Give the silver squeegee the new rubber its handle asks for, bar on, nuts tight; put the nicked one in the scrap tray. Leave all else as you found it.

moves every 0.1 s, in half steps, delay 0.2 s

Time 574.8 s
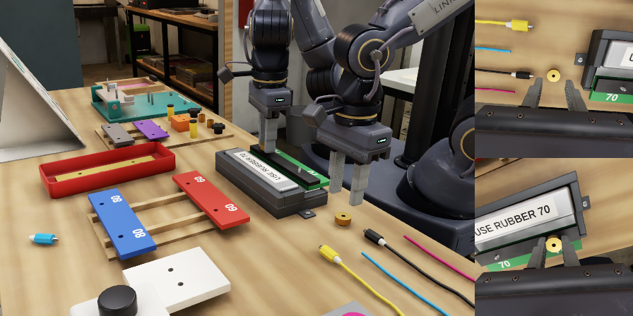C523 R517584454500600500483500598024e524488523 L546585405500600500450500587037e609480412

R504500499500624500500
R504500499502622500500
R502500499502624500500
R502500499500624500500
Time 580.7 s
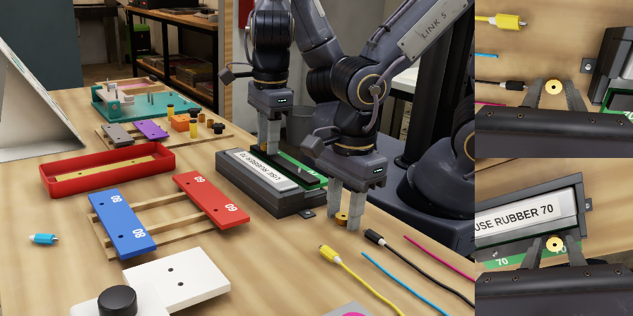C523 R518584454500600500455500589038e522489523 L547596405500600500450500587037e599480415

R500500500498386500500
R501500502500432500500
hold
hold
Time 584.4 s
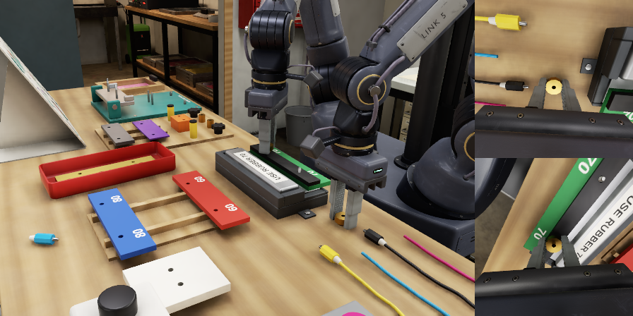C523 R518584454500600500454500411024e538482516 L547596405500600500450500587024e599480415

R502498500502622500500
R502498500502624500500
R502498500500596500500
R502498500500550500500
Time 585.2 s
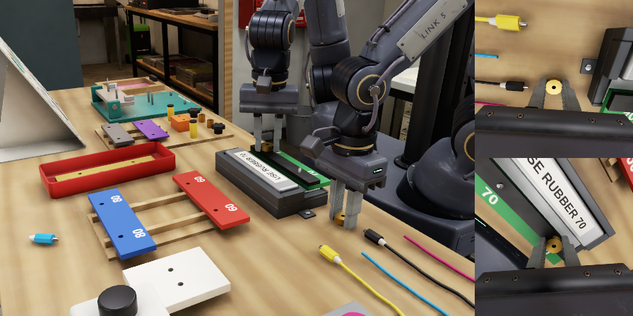C523 R518584454500600500401500510025e543481513 L546596405500600500450500587024e599480415

R501498502500530500500
R501500502500540500500e520496486
R502498500500538500500e537492476
hold
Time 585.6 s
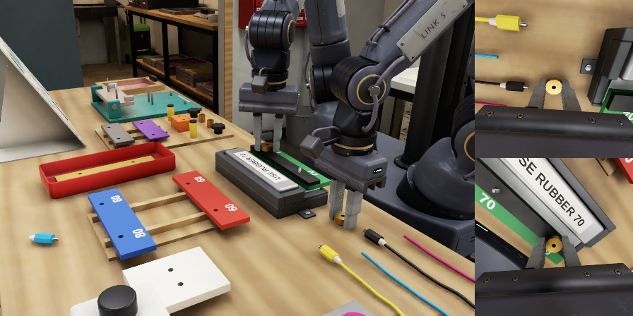C523 R518584454500600500403500523026e543481513 L546596405500600500450500587024e599480415

R502498500500508502500
hold
R502498500500502500500
hold
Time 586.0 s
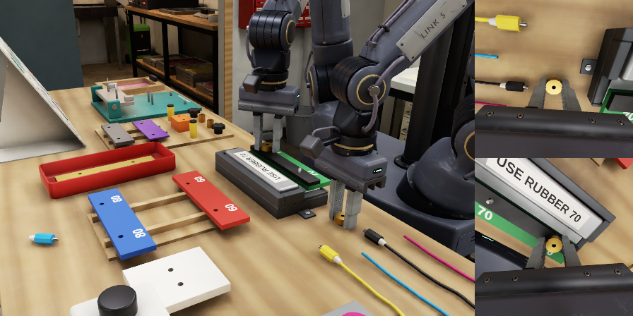C523 R518584454500600500406500535026e548480510 L546596405500600500450500587024e598480415

hold
R502498500500500500512
hold
hold
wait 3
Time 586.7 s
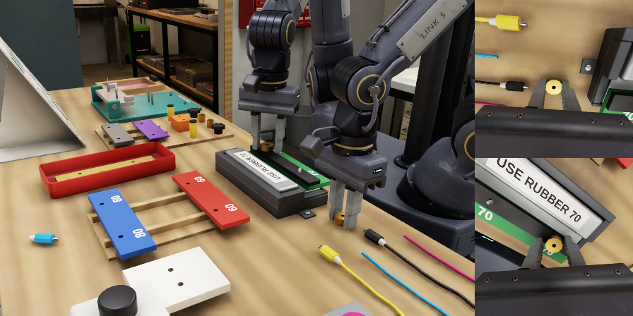C523 R518584454500600500406500535038e548480510 L546596405500600500450500587024e599480415

R500492502 L502490500
R501472502 L502472500
R498456510500490500500e511498530 L501454502500484500500
R486452530500466500500 L501442502500444500500
R472458555500438500500 L499442504500410500500
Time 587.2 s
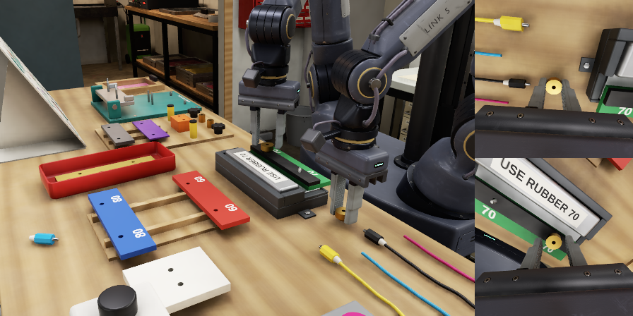C523 R517580454500600500406500535038e548480512 L547593405500600500449500586024e601480414

R457468580500410500500 L496448509500398500500
R449476596500390500500 L491458518500392500500
R451480597500386500500 L484472531500396500500e496494532
R451482597500386500500 L478484540500396500500
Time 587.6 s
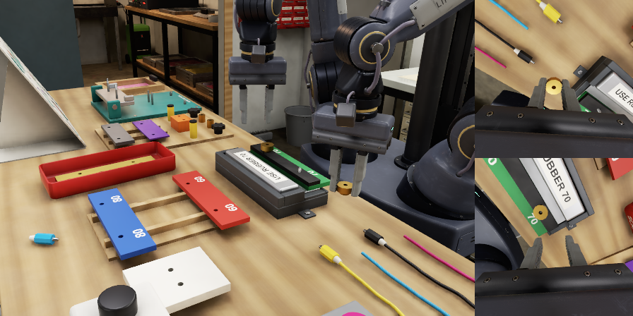C523 R510572467500600500401500484038e548480526 L546581406500600500408500539024e610480413

R451482595502388500500 L474494547500396500500
R453482589502394500500 L473498551500396500500
R461484573500412500500 L470498552500396500500
R472488553500436500500 L468498554500394500500
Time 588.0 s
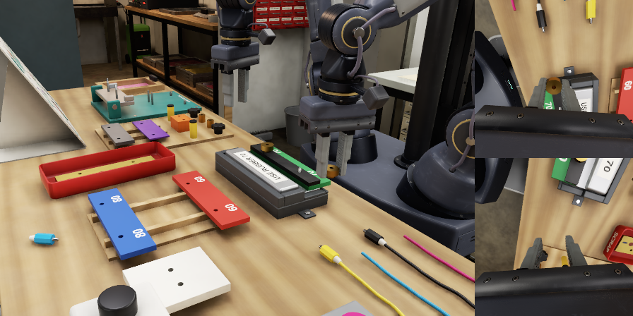C523 R500569488500600500445500417038e549483541 L541579415500600500407500464024e607478422

R487494528502464500500 L468500554500390500500
R498498510 L471502550500396502500
L481512536501422502500
R502498499 L488520524502450500500
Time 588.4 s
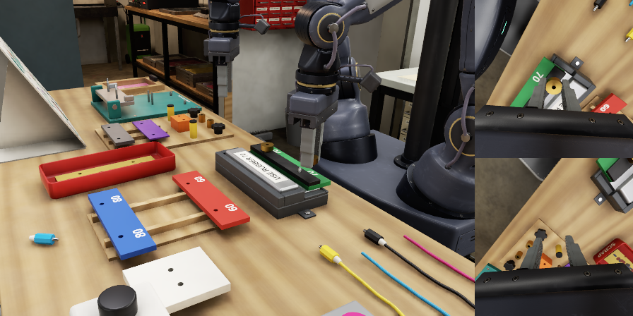C523 R495567498501600500481500402038e551485546 L534578426501600500459500409024e600480439

L496514509500476500500
L500504502
hold
hold
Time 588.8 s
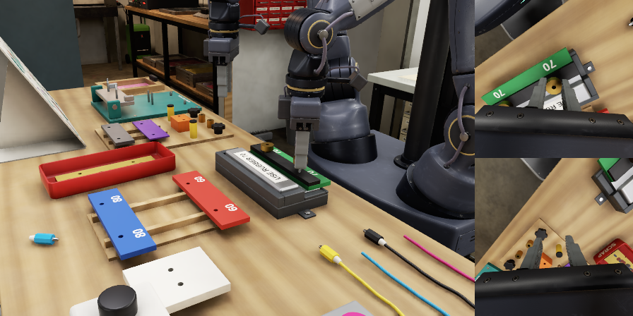C523 R495567498501600500481500402038e551485546 L531581431500600500489500401024e596482449

hold
hold
hold
L504498499
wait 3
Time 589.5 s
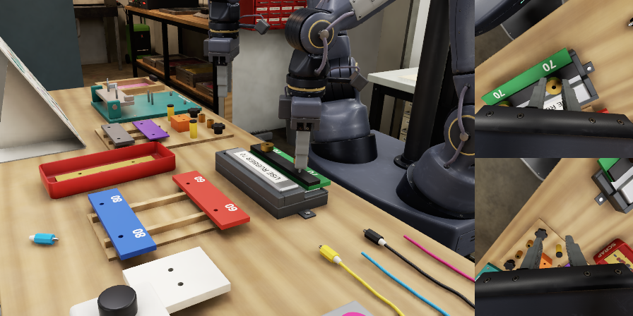C523 R495567498501600500481500402038e551484546 L532581430500600500489500401024e596482449

L500502498
L500504498
L500504500
L502506500
L502506499
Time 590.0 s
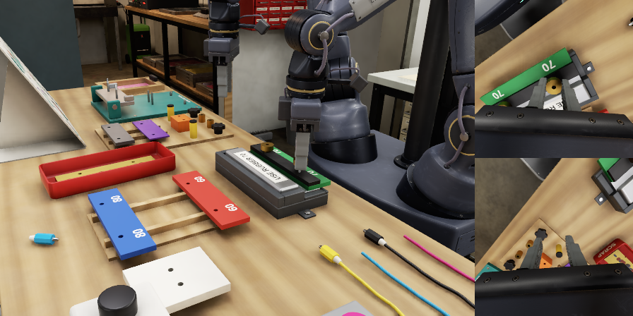C523 R495567498501600500481500402038e551484546 L531582430500600500489500401024e596482449

L502506499
hold
hold
L502500499
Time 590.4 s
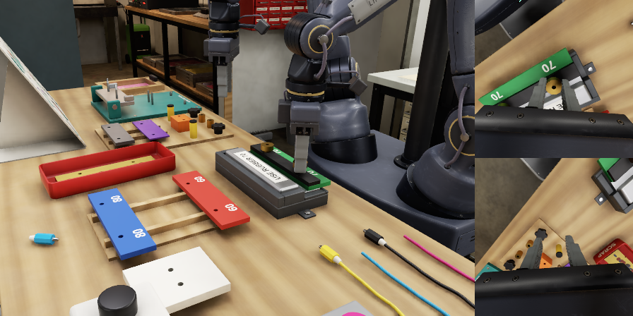C523 R495567498501600500481500402038e551484546 L531584430500600500489500401024e595483450

hold
L502500499500508500500
L504500499500550500500
L504500499500594500500
L504500499500618500500
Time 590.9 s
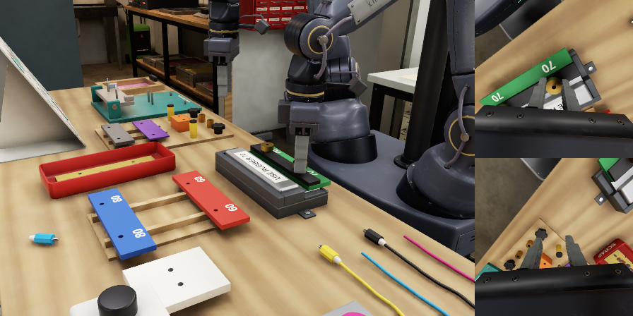C523 R495567498500600500481500402038e551484546 L531584430500600500483500401024e594483449

L504500501500624500500
L504500501500624500500
L504500501500622500500
L504500499500624500500
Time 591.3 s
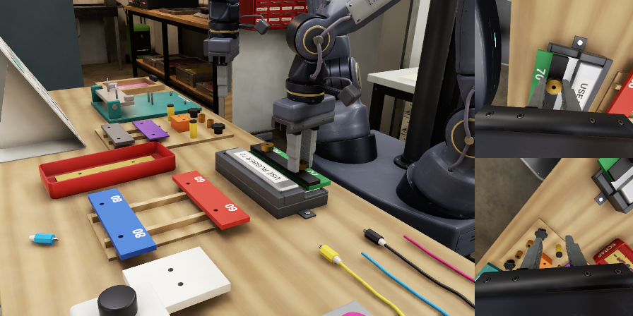C523 R495567497501600500481500402038e551484546 L531584430500600500415500447024e595480438

L504500499500622500500
L506500500500624500500e500502467
L506500500500622500500
L506500500500622500500
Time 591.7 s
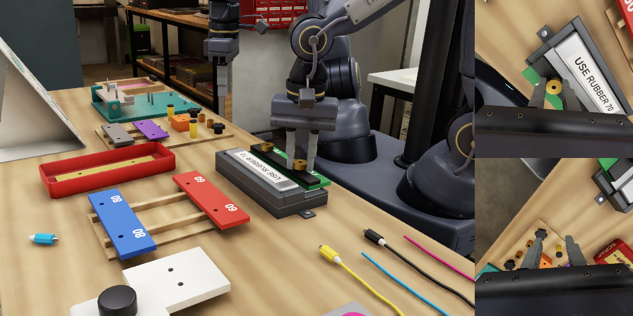C523 R495567498501600500481500402038e551484546 L531584430500600500406500534024e595480427

L504500499500624500500
L504500499500622500500
L505500497500626500500
L505500497500624500500
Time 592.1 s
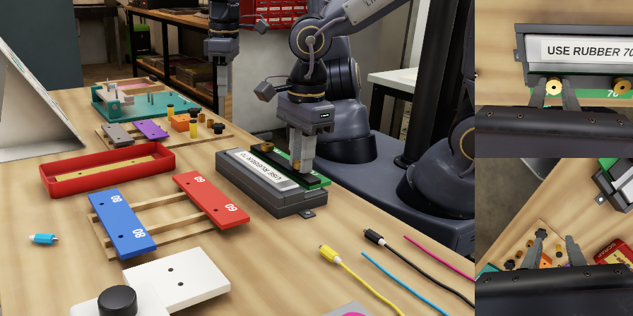C523 R495567498500600500481500402038e551485546 L532584430500600500467500594024e595480421

L505500497500622500500
L505500497500622500500
L503500497500622500500
L503500497500622500500e498504485
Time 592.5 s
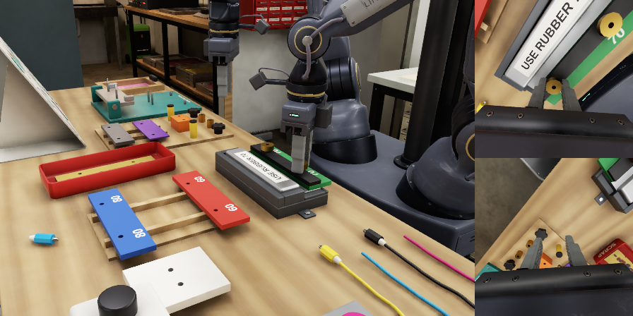C523 R495567498501600500481500402038e551485546 L532584430500600500554500584024e595481415

L503500497500624500500
L503500497500622500500
L503500497500622500500
L503500497500620500500
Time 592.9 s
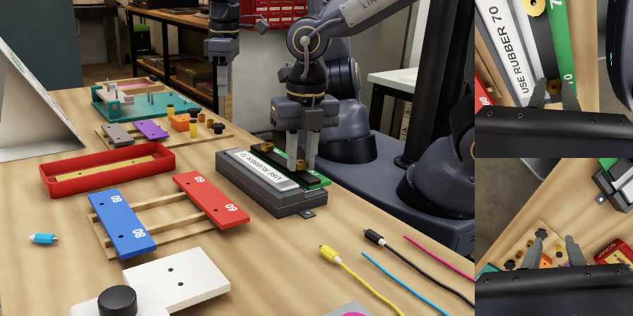C523 R495567498501600500481500402038e551485546 L532584430500600500600500510024e594482411

L503500497500624500500
L502500499500626500500
L502500499500622500500
L502500499500622500500
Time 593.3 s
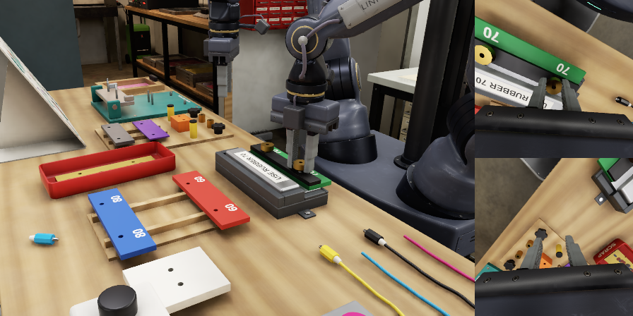C523 R495567498501600500481500402038e551485546 L531584430500600500570500429024e593483406

L502500499500616500500e498504485
L502500499500588500500
L502500499500556500500
L502500499500542500500
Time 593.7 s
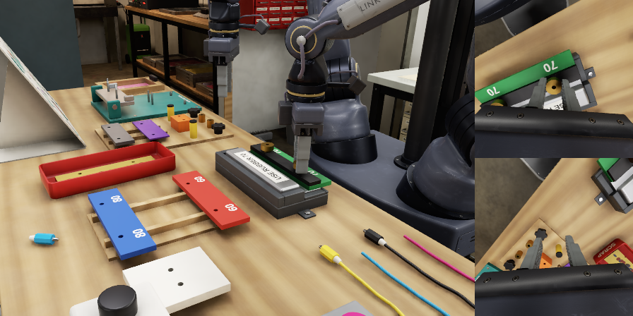C523 R495567497500600500481500402038e551485546 L531584430500600500492500400024e592485402

L502502499500538500500e490516465
L502502499500538498500e480534431
L504502499500536498500e475550413
L502500499502528500500e478548424
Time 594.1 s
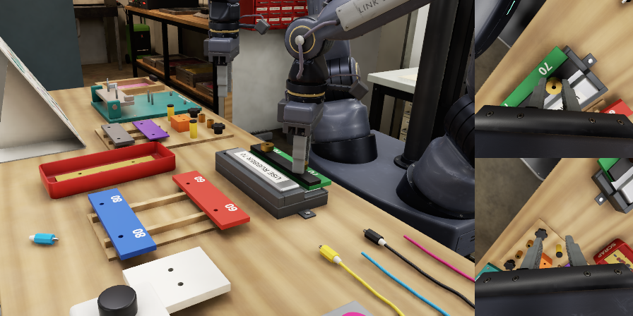C523 R495567498500600500481500402038e551485546 L531584430500600500461500408024e591486398

L502500499502512500500
hold
hold
hold
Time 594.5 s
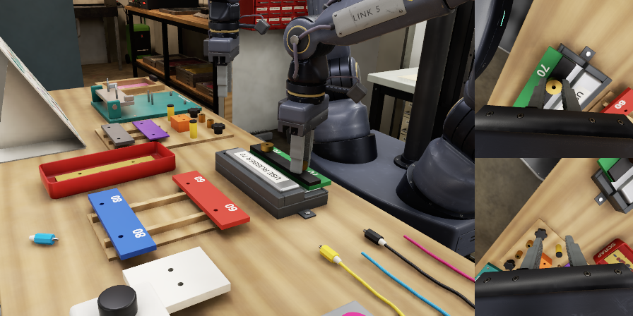C523 R495567497501600500481500402038e551484546 L531584430500600500447500415024e587494385

L502500499500500500514
hold
hold
hold
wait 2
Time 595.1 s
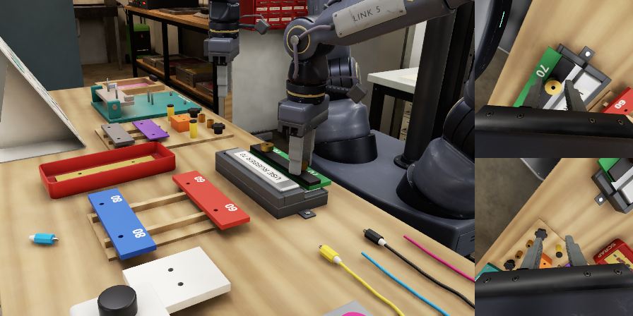C523 R495567497501600500481500402038e551484546 L531584430500600500446500416038e587494385

L503500503500472500500
L502500500500424500500
L502498500500390500500
L502498500500378500500
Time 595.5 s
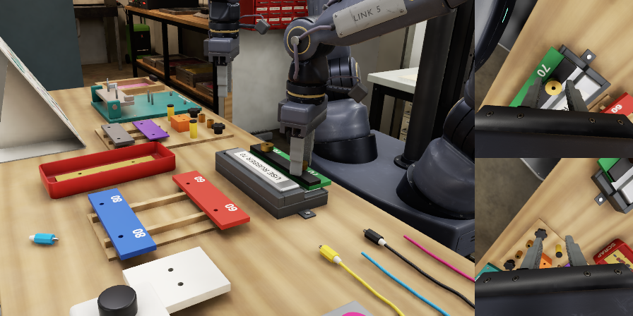C523 R495567497500600500481500402038e551484546 L532584430500600500453500412038e588494385

L502498500500376500500
L502498500500376500500
L502498500500380500500
L502498500500378500500
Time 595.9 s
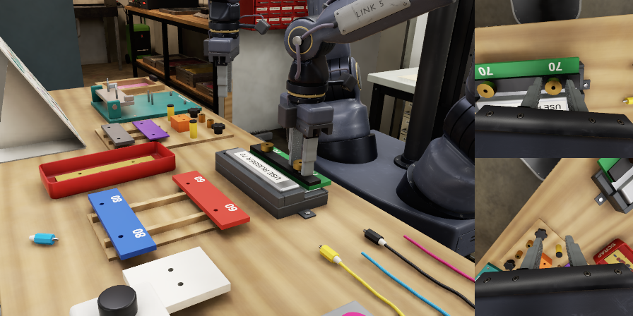C523 R495567497500600500481500402038e551484546 L531584430500600500545500411038e589490391

L502498500500378500500
L502500500500378500500
L502500499500378500500
L502498499500378500500
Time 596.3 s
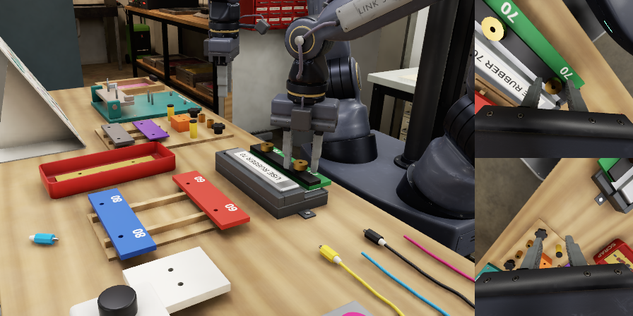C523 R495567497500600500481500402038e551484546 L532584430500600500598500479038e591487396

L502498500500376500500
L502498500500378500500
L502498500500378498500
L502498500500376500500
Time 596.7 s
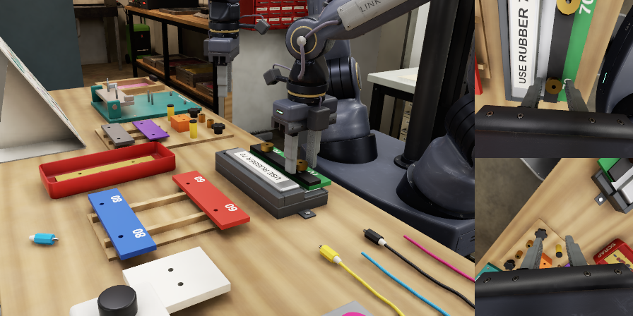C523 R495567497500600500481500402038e551484546 L532584430500600500578500563038e592485400

L502500500500378500500
L502500500500378500500
L502498500500378500500
L502498500500378500500
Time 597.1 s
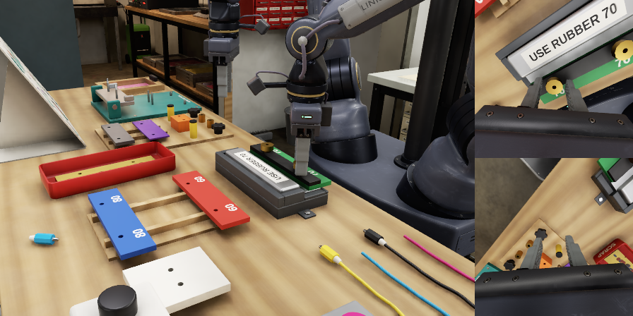C523 R495567497501600500481500402038e551484546 L531584430500600500498500600038e593484405

L504498501500378500500
L504500499500376500500
L502500499500374500500
L502498500500378500500
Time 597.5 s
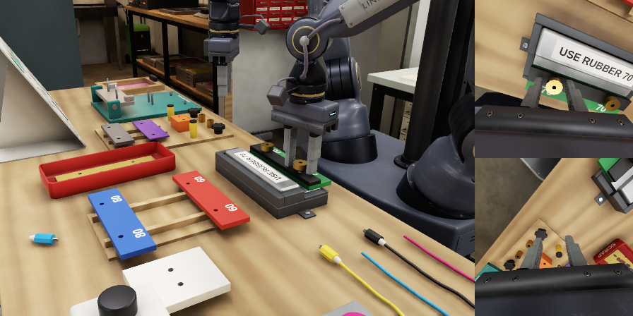C523 R495567497501600500481500402038e551484546 L532584430500600500421500561038e594482409

L502498500500380500500
L502498500500380500500
L502500500500376500500
L502500500500374500500
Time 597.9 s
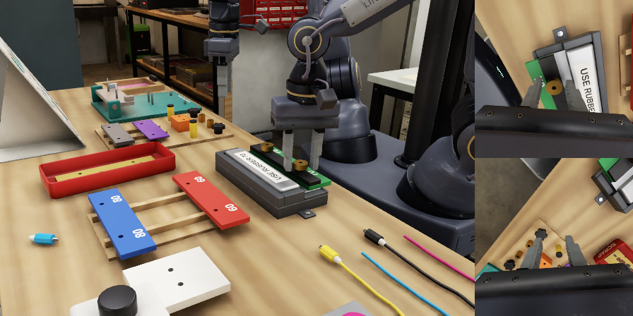C523 R495567497501600500481500402038e551484546 L532584430500600500403500477038e594481413

L502498500500392500500
L502498499500422500500
L502498499500442500500
L504500501500448500500e502498542
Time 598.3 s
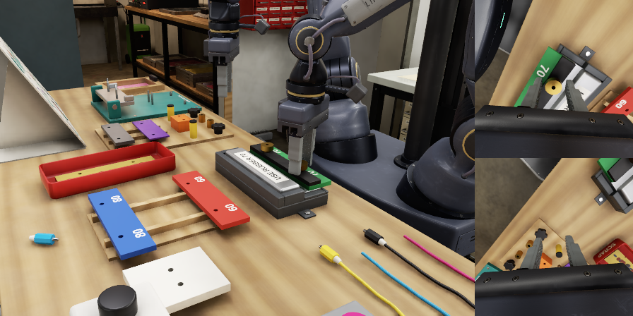C523 R495567497501600500481500402038e551484546 L531584430500600500451500413038e595480418

L504500501498450500500e502496581
L502498500498466501500e503498571
hold
hold
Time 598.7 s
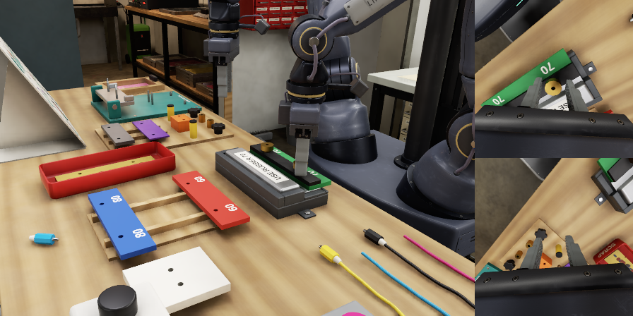C523 R495567497501600500481500402038e551485546 L532584430500600500486500401038e595480428

hold
L502498500500500500462
hold
hold
hold
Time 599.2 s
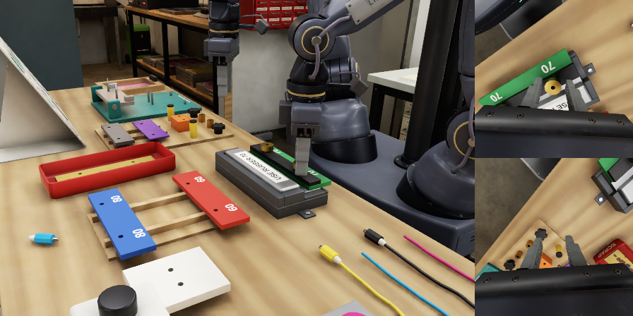C523 R495567497501600500481500402038e551484546 L532584430500600500489500401038e596480432

L502500499
hold
L502500499500504500500
L502500499500540500500e499502504
L502500499500588500500
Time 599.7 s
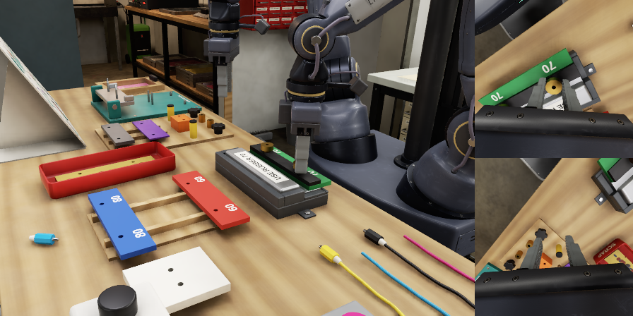C523 R495567498500600500481500402038e551484546 L532584430500600500489500401026e596480432

L502500499500618500500
L502500499500624500500
L502500499500624500500
L502500499500624500500
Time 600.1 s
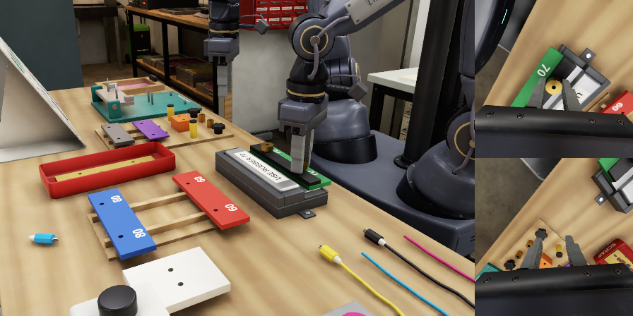C523 R495567498500600500481500402038e551485546 L532584430500600500441500419026e596480428

L502500499500622500500
L502500499500620500500
L502500499500622500500
L502500499500622500500
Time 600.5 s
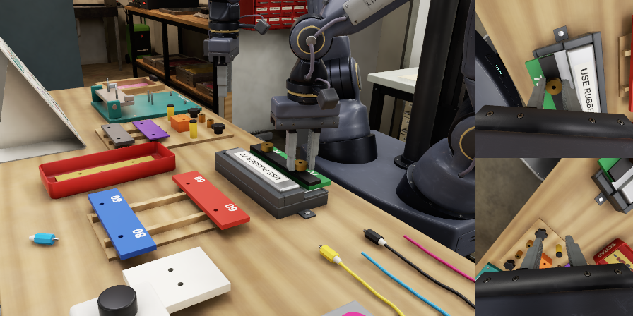C523 R495567498500600500481500402038e551485546 L531584430500600500400500497026e595480421

L504500499500624500500
L504500499500626500500
L504500499500622500500
L504500499500624500500
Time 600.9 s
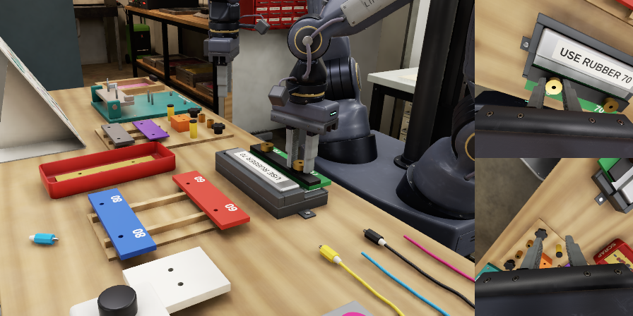C523 R495567498501600500481500402038e551485546 L531584430500600500435500576026e595481415

L504500499500620500500
L504500499500622500500
L504500499500622500500e497504487
L505500497500622500500
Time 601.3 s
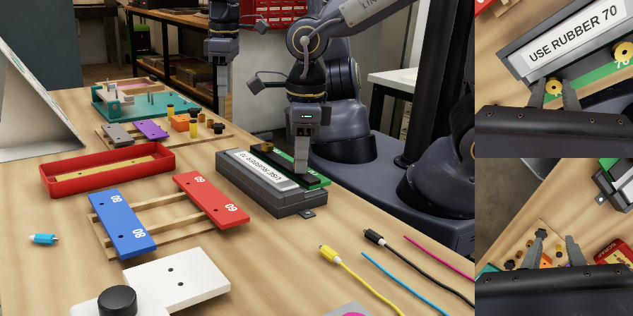C523 R495567498501600500481500402038e551485546 L531584430500600500519500598026e594482410

L505500497500624500500
L505500497500622500500
L503500497500622500500
L503500497500624500500
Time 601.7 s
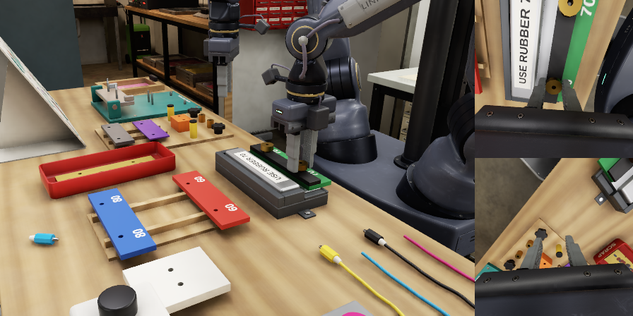C523 R495567498501600500481500402038e551485546 L531584430500600500588500547026e593483406

L503500497500624500500
L503500497500624500500
L503500497500622500500
L502500499500622500500
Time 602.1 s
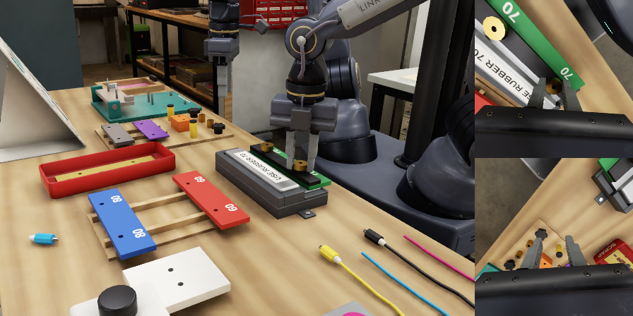C523 R495567498500600500481500402038e551485546 L531584430500600500595500470026e592485402

L502500499500622500500
L502500499500620500500
L502500499502596500500
L502500499502564500500
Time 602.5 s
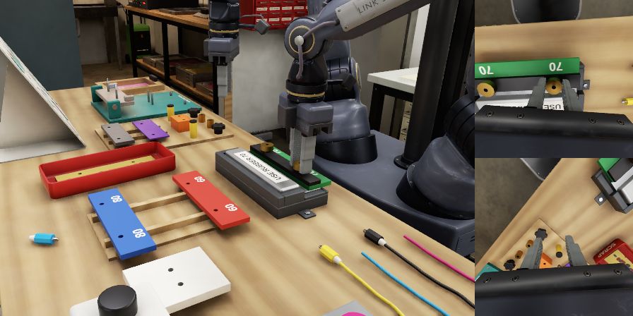C523 R495567497500600500481500402038e551485546 L532584430500600500526500403026e591487397

L502500499500546500500
L502500499500540500500
L502502499500538500500e492516473
L504502499500538500500e480538439
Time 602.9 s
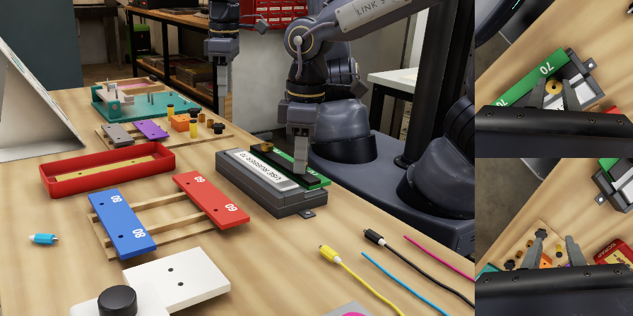C523 R495567497500600500481500402038e551485546 L532584430500600500471500404026e590488394

L502500499500528500500e480540439
hold
hold
hold
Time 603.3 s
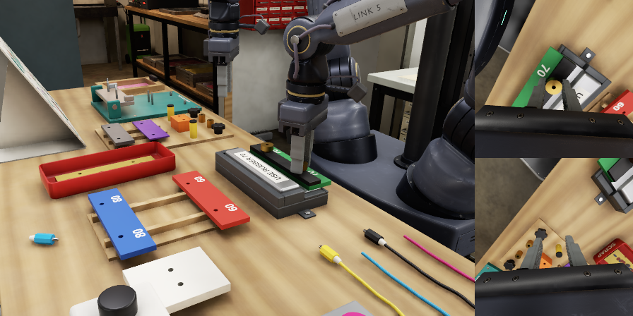C523 R495567497501600500481500402038e551485546 L531584430500600500448500415026e588494385

L502500499500500500512
hold
hold
hold
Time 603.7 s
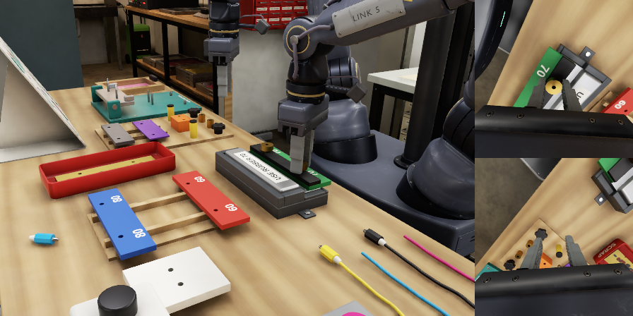C523 R495567497501600500481500402038e551485546 L531584430500600500446500416026e587494385

L504500501502496500500
L503500503500462500500
L501498502500416500500
L501498502500386500500
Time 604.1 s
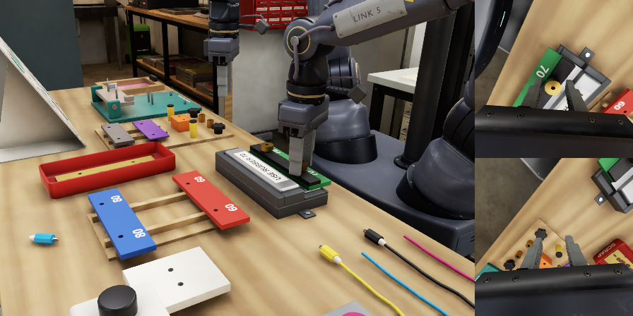C523 R495567497500600500481500402038e551485546 L532584430500600500449500414038e588494384

L502498500500380500500
L502500499500376500500
L502498500500376500500
L502498500500376500500
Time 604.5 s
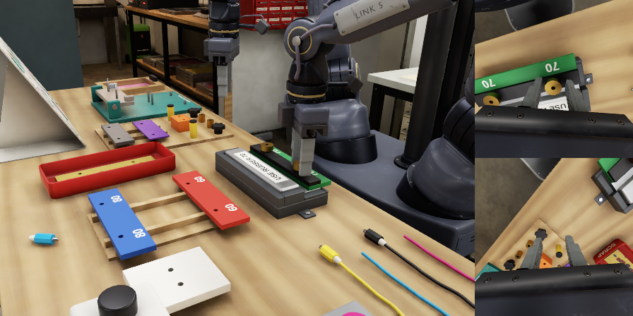C523 R495567497500600500481500402038e551485546 L532584430500600500527500404038e589491389

L502498500500376500500
L502500500500378500500
L502500500500376500500
L502498500500378500500
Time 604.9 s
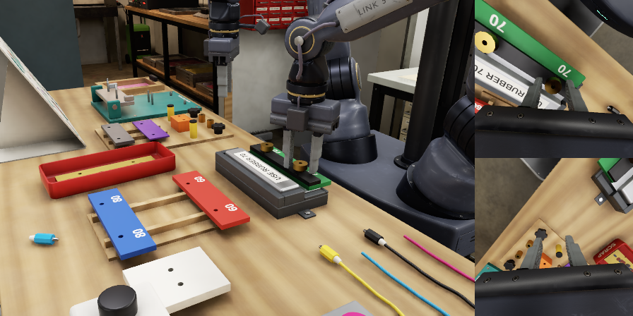C523 R495567497500600500481500402038e551485546 L532584430500600500593500462038e591488395

L502498500500376500500
L502498500500378500500
L502500500500376498500
L502500499500376498500
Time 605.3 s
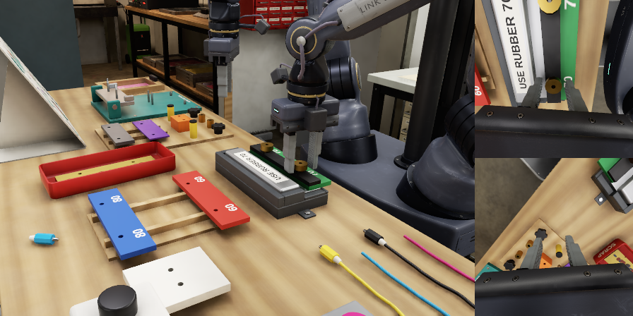C523 R495567497500600500481500402038e551485546 L532584430500600500588500548038e592486399

L502500500500376500500
L502498500500376500500
L502498500500378500500
L502498499500376500500
